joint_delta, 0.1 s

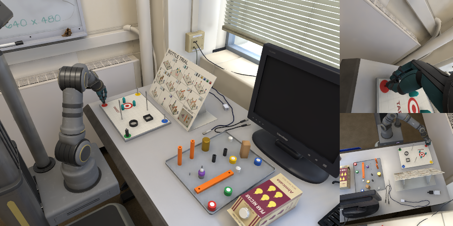R joints -39 18 25 107 -39 24 44, 312 423 792, 0 0 -100, 67 74 0, 8, tips 12 30 105, 21 49 106, 6 51 105. Torso joints 365. Base. Camera 16 -747 1541, 43 68 -60, 84 -54 -1

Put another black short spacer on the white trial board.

R479513477510467479536492t501509497i499495498m500495498 B500500500
